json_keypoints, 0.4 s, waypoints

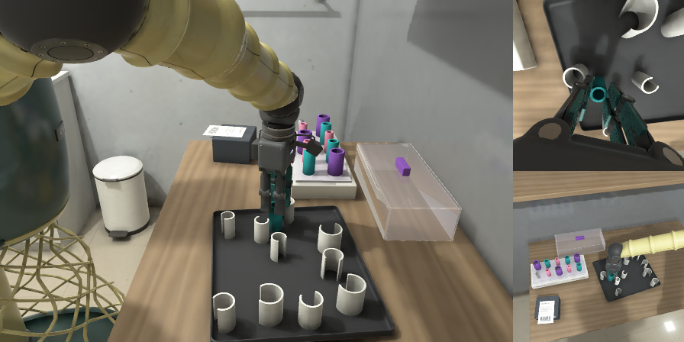R 650 -197 79, 0 0 -100, -51 -86 0, 27. Base. Camera 488 -894 526, 15 87 -47, 99 -17 0
{"arm": {"points": [650.7, -197.5, 199.2, 662.2, -177.0, 79.2, 638.4, -217.0, 79.1]}, "base": [0.0, 0.0, 0.000]}

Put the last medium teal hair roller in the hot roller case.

{"arm": {"points": [653.4, -190.0, 274.8, 662.4, -173.8, 154.8, 643.6, -205.4, 154.8]}, "base": [0.1, 0.0, 0.000]}
